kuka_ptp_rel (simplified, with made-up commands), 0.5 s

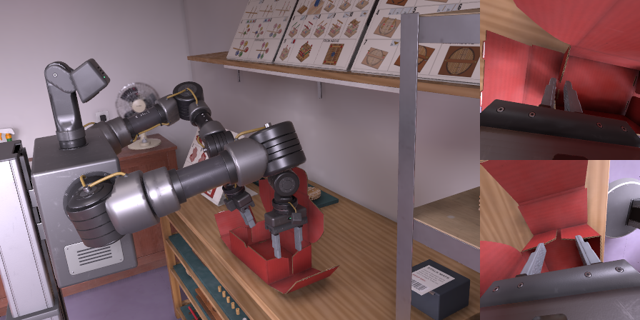R joints 103 13 -115 91 -68 12 73, 545 -116 87, 1 0 -100, -100 -9 -1, 59. L joints 107 12 -120 111 -63 -11 10, 527 112 84, 31 2 -95, 6 -100 0, 16. Torso joints 689. Base. Camera 38 -1128 720, 34 89 -30, 92 -38 -9

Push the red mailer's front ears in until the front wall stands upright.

R: PTP_REL {A1 -0.08, A2 -0.02, A3 -0.04, A4 -0.07, A5 0.05, A6 -0.04, A7 -0.04}
R: GRIP(60.4)
L: PTP_REL {A1 6.56, A2 15.32, A3 -0.65, A4 14.23, A5 -2.75, A6 -3.42, A7 -1.86}
L: GRIP(13.3)
